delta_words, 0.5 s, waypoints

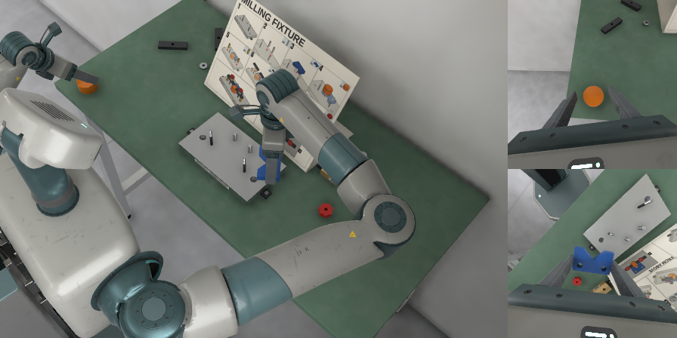R 61 1125 745, 0 100 -1, 8 1 100, 88. L -469 1213 1101, 31 83 47, 83 -1 -55, 77. Camera 2124, 1 84 54, 100 -2 0

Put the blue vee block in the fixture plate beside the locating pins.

R left 69 down 21 away 116 ccw 45 close 10 L right 0 tipaway 0
